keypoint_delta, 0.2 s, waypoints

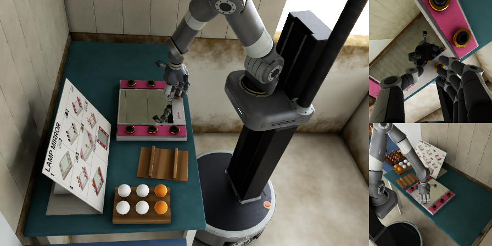R 62 1014 1114, 4 100 6, 60 -8 80, 33, tips 0 -30 176, 30 27 178, 0 27 176, -30 27 178. Base. Camera 1923, 8 73 68, 99 -11 0

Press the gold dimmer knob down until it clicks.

R499514500497500494503500501t500500500i500499500m500501503r500499500 B500500500
